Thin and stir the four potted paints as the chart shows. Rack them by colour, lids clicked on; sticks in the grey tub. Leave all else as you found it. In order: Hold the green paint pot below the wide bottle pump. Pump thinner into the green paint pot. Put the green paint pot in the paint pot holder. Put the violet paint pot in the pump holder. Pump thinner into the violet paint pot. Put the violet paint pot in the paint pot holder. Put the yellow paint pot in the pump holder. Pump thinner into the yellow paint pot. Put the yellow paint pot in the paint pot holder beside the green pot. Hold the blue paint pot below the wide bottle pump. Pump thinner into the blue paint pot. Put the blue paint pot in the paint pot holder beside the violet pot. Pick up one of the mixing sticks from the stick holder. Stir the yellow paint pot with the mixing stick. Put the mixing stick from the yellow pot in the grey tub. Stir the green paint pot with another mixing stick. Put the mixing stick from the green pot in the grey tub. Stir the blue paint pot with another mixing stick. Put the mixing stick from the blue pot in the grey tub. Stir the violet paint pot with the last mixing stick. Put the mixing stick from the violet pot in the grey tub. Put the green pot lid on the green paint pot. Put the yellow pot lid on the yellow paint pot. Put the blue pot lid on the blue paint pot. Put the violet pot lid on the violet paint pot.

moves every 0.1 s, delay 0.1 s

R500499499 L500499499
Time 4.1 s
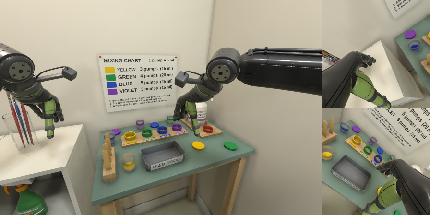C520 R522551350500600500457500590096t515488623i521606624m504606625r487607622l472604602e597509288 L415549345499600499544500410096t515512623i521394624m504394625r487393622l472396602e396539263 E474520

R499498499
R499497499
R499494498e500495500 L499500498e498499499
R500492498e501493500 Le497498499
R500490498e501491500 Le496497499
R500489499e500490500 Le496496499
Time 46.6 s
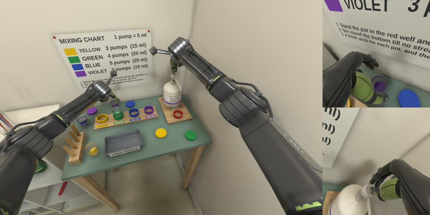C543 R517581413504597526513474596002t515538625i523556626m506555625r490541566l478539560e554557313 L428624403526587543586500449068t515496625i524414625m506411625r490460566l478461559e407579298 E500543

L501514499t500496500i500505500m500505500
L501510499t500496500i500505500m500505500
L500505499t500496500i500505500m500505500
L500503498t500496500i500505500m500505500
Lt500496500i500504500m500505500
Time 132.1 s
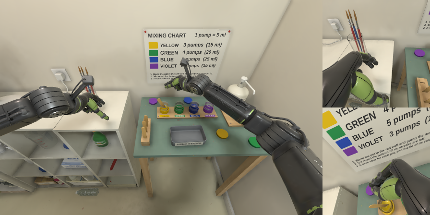C543 R507595396423558527538508592000t513542623i524547625m506552625r490541560l479541555e586579303 L440595349540589523550500414080t515501624i524406625m506406625r490460566l479461560e373557266 E500543

R500500498500498499500i502506501
R500502498501495498500t501498500i503509502m501502500r500499501l500499501
R499504499501492497500t500490500i502513501m501509500r500500502l500500502
R499506499501489495500t500485500i502516501m500513500r500500502l500500502
R497507498502486493500i501514500r500500502l500500502
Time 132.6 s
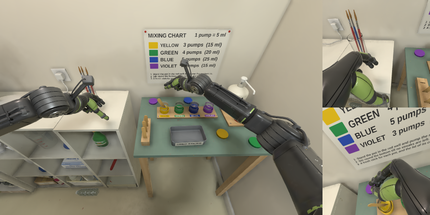C543 R507597396423560522532507595000t514539623i525553627m506555625r490541561l478540556e586578303 L440595349540589523550500414080t515501624i524406625m506406625r490460566l479461560e373557267 E500543

R497508498502485492500t501493501i499508500r500500502
R496508498502484492500i498503499r500500502l500500502
R496508498502484492500r500500502
R496509498502484491500t500501500l500500501
R496508497502484491500t501501500i499499500r500499501
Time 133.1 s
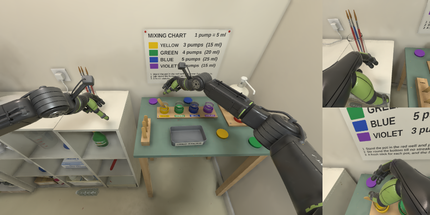C543 R505602395429570503505501600024t514527624i524566625m506565625r490541565l478540558e582575305 L440595349540589523550500414080t515501624i524406625m506406625r490460566l479461560e373557266 E500543

R496509497502484492500t501501500r500499501l501499501
R496509497502484492500
R497508497502486492500
R497507498502488493500
R498505498501491495500
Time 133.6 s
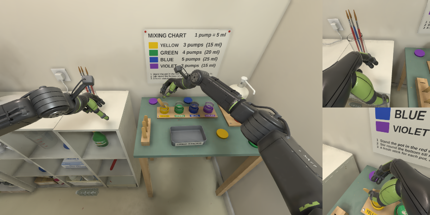C543 R503608393442580486476500597022t515528624i523565625m506565625r490540566l479539560e573573309 L440595349540589523550500414080t515501624i524406625m506406625r490460566l479461560e373557266 E500543

R499502498501494497500
hold
hold
hold
hold
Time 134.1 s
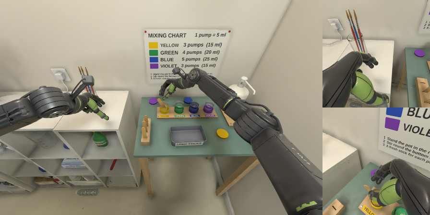C543 R502609393448583482467500594022t515528624i523565625m506565625r490540566l479539560e569572310 L440595349540589523550500414080t515501624i524406625m506406625r490460566l479461560e373557266 E500543

R499503498
R496508497
R493512496
R492512496
R493511496
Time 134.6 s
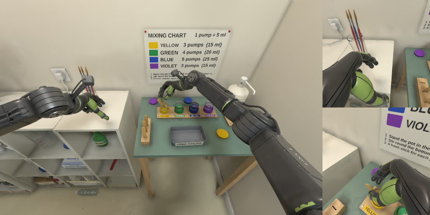C543 R500613393448583482467500594022t515528624i523565625m506565625r490540566l479539560e568574310 L440595349540589523550500414080t515501624i524406625m506406625r490460566l479461560e373557266 E500543

R496509496
R498504497
hold
hold
hold
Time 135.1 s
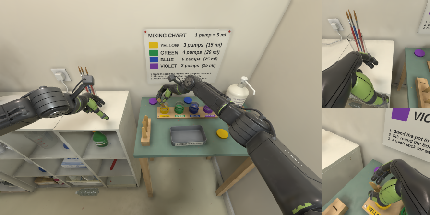C543 R498617392448583482467500595022t515528624i523565625m506565625r490540566l479539560e566576309 L440595349540589523550500414080t515501624i524406625m506406625r490460566l479461560e373557266 E500543

Rt500505500i500495500m500496500
hold
Rt500505500i500495500m500496500
Rt500505500i500495500m500495500
Rt500504500i500495500
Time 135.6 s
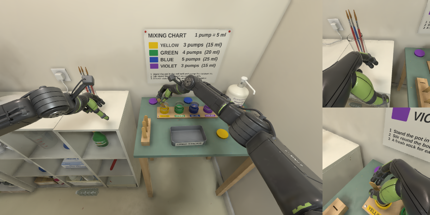C543 R498617392448583482467500595013t515532624i523560625m506561625r490540566l479539560e566576309 L440595349540589523550500414080t515501624i524406625m506406625r490460566l479461560e373557266 E500543

Rt500504500i500494500m500495500
Rt500505500i500494500m500495500
Ri500495500m500495500
Rt500505500m500495500
Rt500503499i500497499m500499499
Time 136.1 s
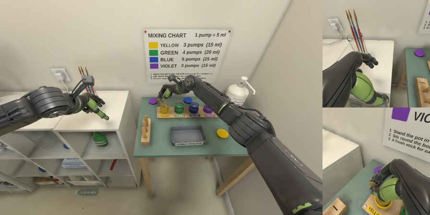C543 R498617392448583482467500595000t515538625i524553626m506554625r490540566l479539560e566576309 L440595349540589523550500414080t515501624i524406625m506406625r490460566l479461560e373557266 E500543

Rt501509497i499495498m500498498r500500498l500500498
Rt501514494i498493497m500495497r500500497
Rt501514494m500494497l501500497
Rt501514495i498492497m499493497r500500497
Rt502514495r500500497l501500497
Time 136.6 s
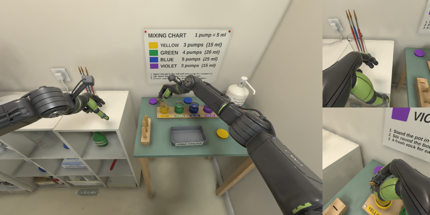C543 R498617392448583482467500595000t515540624i524551626m507553625r491540563l479539557e566576309 L440595349540589523550500414080t515501624i524406625m506406625r490460566l479461560e373557266 E500543

hold
Rr500500497l500500498
Rl500500498
R502497498500501501500r499500497l500500498e502497501
R503495498501503502500
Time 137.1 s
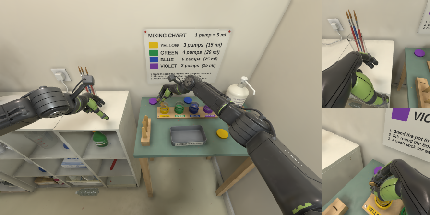C543 R498617392448583482467500595000t515540624i524551626m506553625r491540559l479539554e566576309 L440595349540589523550500414080t515501624i524406625m506406625r490460566l479461560e373557266 E500543

R506492499501506505500r500501498l500501499
R508489499501509508500
R509486499501512510500
R510485499501513511500r499502499l500501499
R510484499501514512500
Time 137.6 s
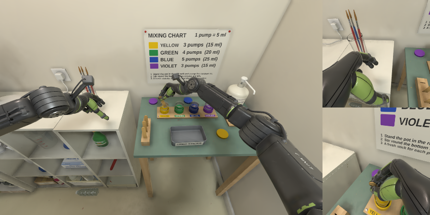C543 R500613392437577491480496598000t515540624i524551626m506553625r491540557l479540552e575578307 L440595349540589523550500414080t515501624i524406625m506406625r490460566l479461560e373557266 E500543

R509485498501514512500
R509485498501513511500
R509485498501513511500
R508485498501514512500
R507486498501513512500
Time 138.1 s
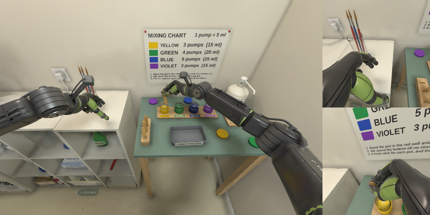C543 R504605393423563510507492599000t515540624i524551626m506553625r490542556l478541551e586580302 L440595349540589523550500414080t515501624i524406625m506406625r490460566l479461560e373557266 E500543

R506488498501511510500e504511493
R505491499500508507500e502508495
R504494499500504504500
hold
hold
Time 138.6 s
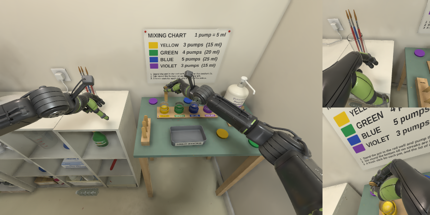C543 R506599393417550524525494597000t515540624i524551626m506553625r490542556l478541551e589586298 L440595349540589523550500414080t515501624i524406625m506406625r490460566l479461560e373557267 E500543

hold
R499505500499500501500
R498512502497500502500
R497521502496500503500
R497527502496500503500
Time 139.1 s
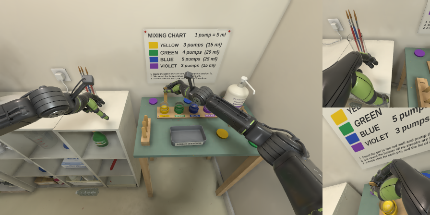C543 R505601394416549523525496597000t515540624i524551626m506553625r490542556l478541551e588586298 L440595349540589523550500414080t515501624i524406625m506406625r490460566l479461560e373557267 E500543

R498528500
R501523500
R502513505
R502504510
R497498503500501500500
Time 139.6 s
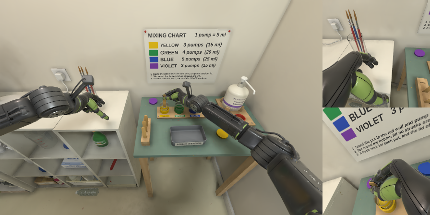C543 R505614395415548521525501597000t515540624i524551626m506553625r490542556l478541551e584590298 L440595349540589523550500414080t515501624i524406625m506406625r490460566l479461560e373557267 E500543

R491498491
R495499483
R504498482
R512498493e512496497
R515499506e507486505
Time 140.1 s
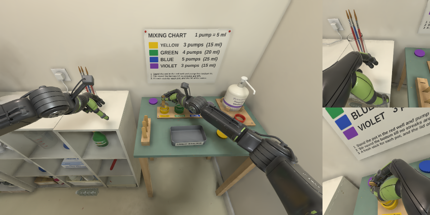C543 R503614392415548522526501597000t515540624i524551626m506553625r490542556l478541551e585593296 L440595349540589523550500414080t515501624i524406625m506406625r490460566l479461560e374557266 E500543

R508499515t503515495i497491497r500501499l500501500e496485511
R497499516e487489512
R488499505
R487498491
R495499482
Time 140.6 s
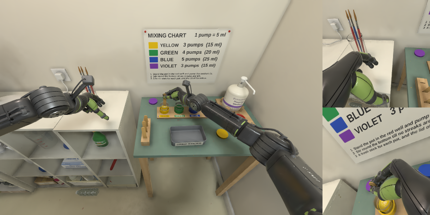C543 R504614397415548522525501597000t515540625i523550626m506552625r490543556l478542551e583588299 L440595349540589523550500414080t515501624i524406625m506406625r490460566l479461560e373557266 E500543

R505498482
R513499492
R514499506
R507499515
R497499516
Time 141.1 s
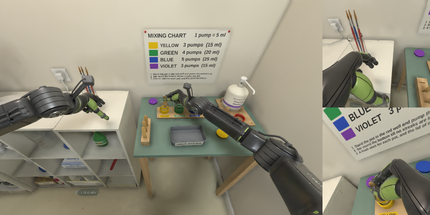C543 R506614393415548522526501597000t515539625i523550626m506552625r490543556l478542551e586591297 L440595349540589523550500414080t515501624i524406625m506406625r490460566l479461560e373557267 E500543

R489498505
R487498491
R495499482500500500500
R504498482
R513499493
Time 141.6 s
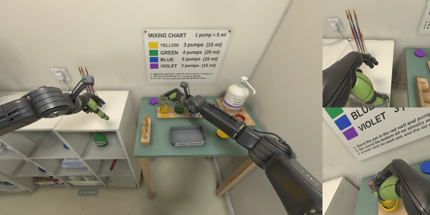C543 R502614394415548522525501597000t515539625i523550626m506552625r490543556l478542551e584591297 L440595349540589523550500414080t515501624i524406625m506406625r490460566l479461560e374557266 E500543

R514499506
R507499515e497483512
R497499516
R489498505
R486498491
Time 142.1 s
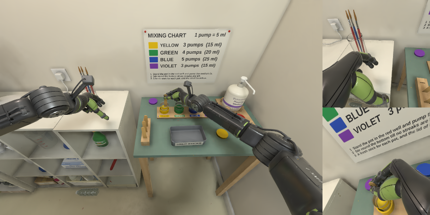C543 R506614397415548522525501597000t515539625i523550626m506552625r490543556l478542551e584587299 L440595349540589523550500414080t515501624i524406625m506406625r490460566l479461560e373557267 E500543

R495499482
R505499481
R513499493
R514499506
R507499515
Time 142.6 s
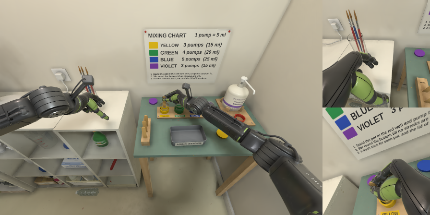C543 R505614392415548522525501597000t515539625i523550626m506552625r490543556l478542551e586591296 L440595349540589523550500414080t515501624i524406625m506406625r490460566l479461560e373557267 E500543

R497499516
R488498505
R487498491
R495499482
R505498481
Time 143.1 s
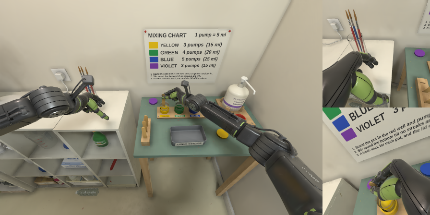C543 R503614396415548522525501597000t515539625i523550626m506552625r490543556l478542551e583589299 L440595349540589523550500414080t515501624i524406625m506406625r490460566l479461560e374557266 E500543

R513499493
R514499506e506487505
R507499515
R499499517
R496498510
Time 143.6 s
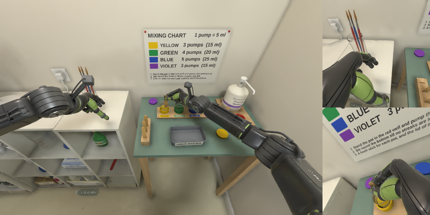C543 R506614395415548522525501597000t515539625i523550626m506552625r490543556l478542551e586588298 L440595349540589523550500414080t515501624i524406625m506406625r490460566l479461560e373557267 E500543

R498498503
hold
hold
hold
Rt502516494i498493497m500496498
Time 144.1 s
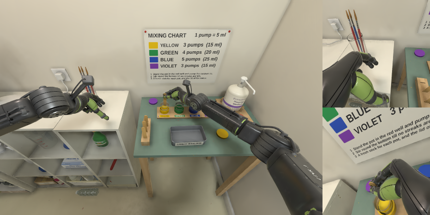C543 R505614398415548522525501597000t515539625i523550626m506552625r490543556l478542551e583586300 L440595349540589523550500414080t515501624i524406625m506406625r490460566l479461560e373557267 E500543

R500499497
R494499492
R489499487
R494498483
R504498482
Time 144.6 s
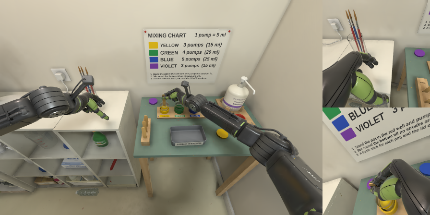C543 R503614396415548522525501597000t514539625i522549625m506553625r490543556l478542551e583589299 L440595349540589523550500414080t515501624i524406625m506406625r490460566l479461560e373557266 E500543

R513499493
R514499506i499495498m500494497
R507499515
R497498515
R489498505
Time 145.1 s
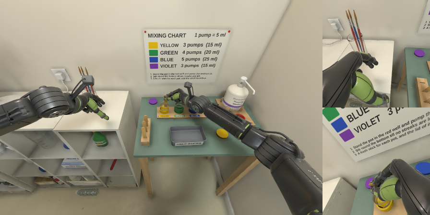C543 R506614395415548522525501597000t514539625i523549625m506552625r490543556l478542551e585588298 L440595349540589523550500414080t515501624i524406625m506406625r490460566l479461560e373557267 E500543

R487499492
R495499483t504517494m500496498
R505498481
R513498492e512497496
R514499506
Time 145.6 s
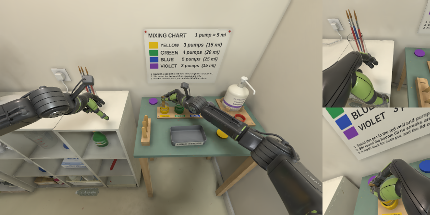C543 R503614392415548522525501597000t515539625i523549625m507552625r490543556l478542551e586591296 L440595349540589523550500414080t515501624i524406625m506406625r490460566l479461560e374557266 E500543

R507499515
R496500516
R488499505
R487498492
R496498482
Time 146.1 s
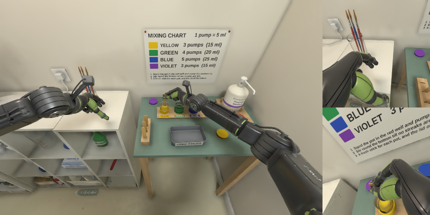C543 R504614397415548522525501597000t515539625i523549625m507552625r490543556l478542551e583587300 L440595349540589523550500414080t515501624i524406625m506406625r490460566l479461560e373557266 E500543

R505498481
R513499493i499496498
R514499506
R507499515
R497499516
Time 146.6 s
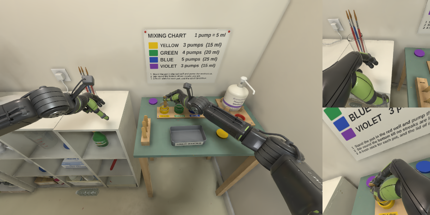C543 R506614393415548522525501597000t515539625i523549625m507552625r490543556l478542551e587589297 L440595349540589523550500414080t515501624i524406625m506406625r490460566l479461560e373557267 E500543

R488498505
R487498491
R495499482e505509493
R505499482e512506491
R513499493
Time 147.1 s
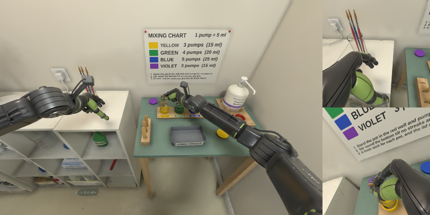C543 R502614394415548522525501597000t515539625i523549625m507552625r490543556l478542551e584590298 L440595349540589523550500414080t515501624i524406625m506406625r490460566l479461560e374557266 E500543

R514499506
R507498515
R497499516
R488499505
R487498491
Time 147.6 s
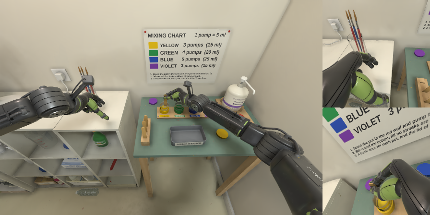C543 R505614397415548522525501597000t515539625i523549625m507552625r490543556l478542551e584586300 L440595349540589523550500414080t515501624i524406625m506406625r490460566l479461560e373557267 E500543

R495499482
R505498482
R513499493
R514499505
R507499515
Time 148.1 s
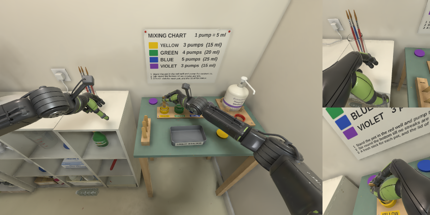C543 R504614392415548522525501597000t515539625i523549625m507552625r490543556l478542551e586590297 L440595349540589523550500414080t515501624i524406625m506406625r490460566l479461560e373557267 E500543

R497499516t504517493i500497498m499495497
R489498505
R487498491
R495499482e505509493
R505498482
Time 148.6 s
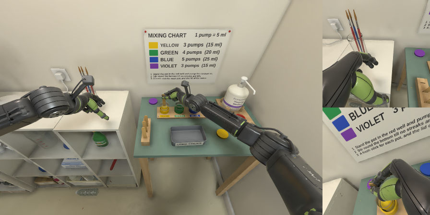C543 R503614395415548522525501597000t515539624i524550625m506552625r490543556l478542551e583588299 L440595349540589523550500414080t515501624i524406625m506406625r490460566l479461560e374557266 E500543

R513499493
R513499506
R506499515
R498499517
R496498510
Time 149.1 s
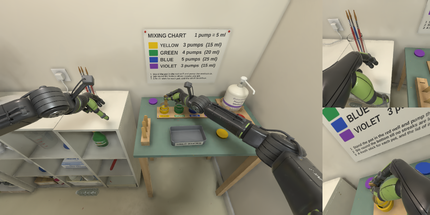C543 R506614395415548522525501597000t515539624i524550625m506553625r490543556l478542551e586587299 L440595349540589523550500414080t515501624i524406625m506406625r490460566l479461560e373557267 E500543

hold
hold
R502499498
hold
hold
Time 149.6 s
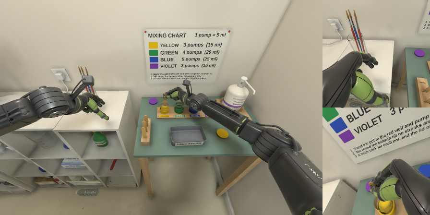C543 R505614398415548522525501597000t515539624i524550625m506552624r490543556l478542551e584585301 L440595349540589523550500414080t515501624i524406625m506406625r490460566l479461560e373557267 E500543

R493499493
R488499487
R494499482
R505498482
R513499493
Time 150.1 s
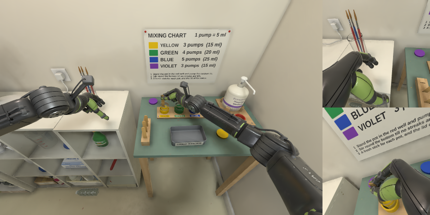C543 R502614394415548522525501597000t515539624i524550625m506552624r490543556l478542551e584589298 L440595349540589523550500414080t515501624i524406625m506406625r490460566l479461560e373557266 E500543

R514499506
R507499515
R497499515
R488498504m499496498
R487498492
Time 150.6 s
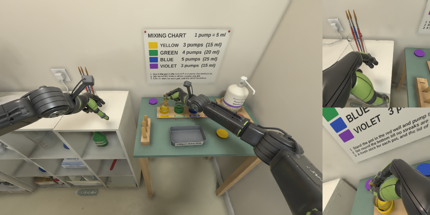C543 R505614397415548522525501597000t515539624i524550625m506552624r490543556l478542551e585586300 L440595349540589523550500414080t515501624i524406625m506406625r490460566l479461560e373557267 E500543

R495499483
R505498482e512506491
R513499492
R514499505
R506499515
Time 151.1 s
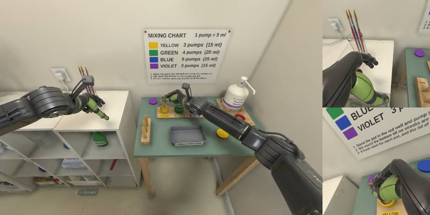C543 R505614392415548522526501597000t515539624i524550625m506553625r490543556l478542551e587589297 L440595349540589523550500414080t515501624i524406625m506406625r490460566l479461560e373557267 E500543

R497499516
R489499504
R487498491
R494498483
R505498482
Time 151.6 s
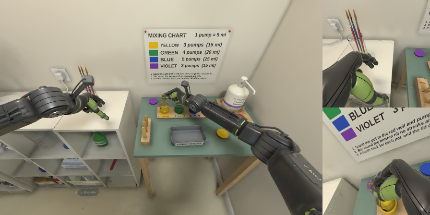C543 R503614395415548522525501597000t515539624i524550625m506553625r490543556l478542551e584587299 L440595349540589523550500414080t515501624i524406625m506406625r490460566l479461560e374557266 E500543

R514499493
R514499506
R506499515
R497499516
R489499504
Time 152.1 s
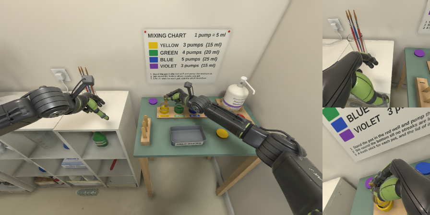C543 R506614395415548522525501597000t515539624i524550625m506553625r490543556l478542551e586587299 L440595349540589523550500414080t515501624i524406625m506406625r490460566l479461560e373557267 E500543

R487499491
R495498483t504517493m500496499
R505498482e512506491
R513499493
R514499505
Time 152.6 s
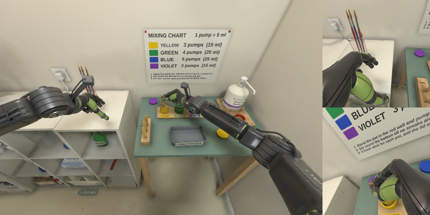C543 R503614392415548522525501597000t515540624i524550626m506553625r490543556l478542551e586589297 L440595349540589523550500414080t515501624i524406625m506406625r490460566l479461560e374557267 E500543

R506499514
R497499516
R489498505
R488498492
R494499482
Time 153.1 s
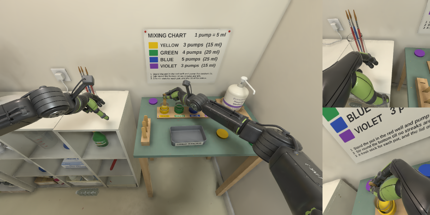C543 R504614397415548522525501597000t516539624i524550626m506553625r490543556l478542551e584585300 L440595349540589523550500414080t515501624i524406625m506406625r490460566l479461560e373557266 E500543

R505499482
R513499493
R514499506
R506499514
R497499515
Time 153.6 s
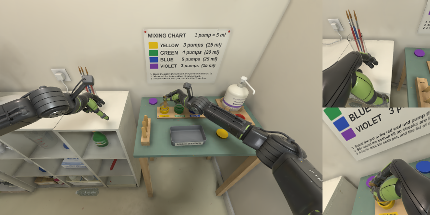C543 R506614393415548522525501597000t516540624i524550626m506553625r490543556l478542551e587588298 L440595349540589523550500414080t515501624i524406625m506406625r490460566l479461560e373557267 E500543

R489498505
R488497493
R496493489
R507487493e509494499
R509476499
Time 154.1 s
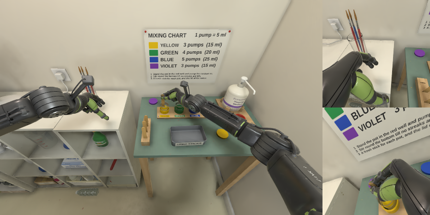C543 R503613395415548522525501597000t516540624i524550626m506553625r490543556l478542551e584587299 L440595349540589523550500414080t515501624i524406625m506406625r490460566l479461560e374557266 E500543

R504468502
R502470503
R501476502
R501486501
hold
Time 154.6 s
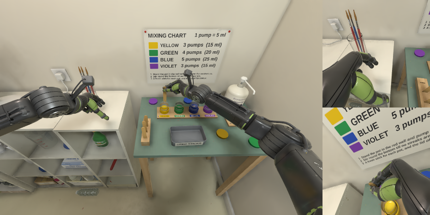C543 R505600396415548522525501597000t516540624i524550626m506553625r490543556l478542551e588580301 L440595349540589523550500414080t515501624i524406625m506406625r490460566l479461560e373557266 E500543

hold
hold
R501495498500499498500
R501491496500499495500
R502488490501499491500
